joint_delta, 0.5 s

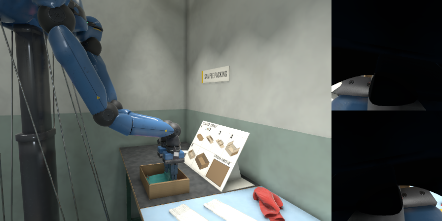R joints -22 18 61 0 -79 -79, 504 -48 54, 1 0 -100, 98 18 1, 3. L joints -23 15 65 0 -80 -57, 486 45 53, 1 0 -100, -98 -19 0, 4. Torso joints 842. Base. Camera 369 -953 462, 11 99 -10, 99 -11 -1

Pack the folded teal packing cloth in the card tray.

R503533422500545497515 L507526433500540493515 B500500500
